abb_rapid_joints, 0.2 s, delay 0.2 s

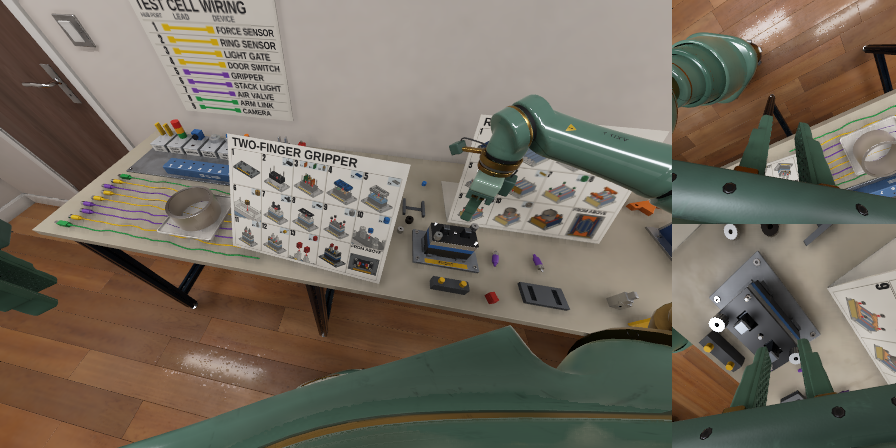R joints 59 76 -59 110 -134 114 -46, 388 -417 141, -7 -1 -100, 64 -77 -4, 29. L joints 92 73 -62 137 160 -137 52, 304 295 296, 0 0 -100, 91 40 0, 25. Torso joints 373. Base. Camera 126 -19 552, 59 -15 -80, -25 -97 0
T_ROB_R: MoveAbsJ [59.4,76.4,-58.6,109.6,-134.4,113.6,-46.2], vmax, fine, tool0;
T_ROB_R: g_MoveTo 28.9;
T_ROB_L: MoveAbsJ [92.1,73.1,-62.2,136.9,159.9,-137.2,52.0], vmax, fine, tool0;
T_ROB_L: g_MoveTo 24.7;
Set_torso [373.3];
Set_base [0.0,0.0,0.0];

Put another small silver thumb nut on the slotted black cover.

T_ROB_R: MoveAbsJ [61.7,69.6,-58.8,105.7,-138.8,121.4,-30.9], vmax, fine, tool0;
T_ROB_R: g_MoveTo 31.9;
